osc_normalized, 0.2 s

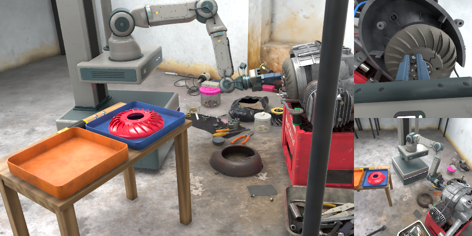R 751 27 409, 98 12 16, -6 -58 81, 12. Base. Camera 746 -1589 952, -25 87 -42, 97 25 -6

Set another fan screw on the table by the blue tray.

[0.005, -0.003, 0.000, -0.642, -0.073, -0.114, 0.84, 0.000, 0.000, 0.000]
